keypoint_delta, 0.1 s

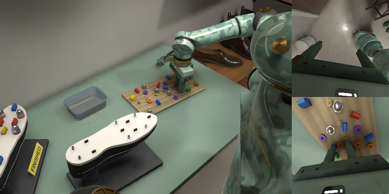R 152 767 948, 0 100 0, -38 0 93, 31. L 43 487 -128, 0 100 0, 23 0 97, 110. Base. Camera 787, 1 66 75, 100 -2 0

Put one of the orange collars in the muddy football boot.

R501499500488500527509500474 L500500500 B500500500
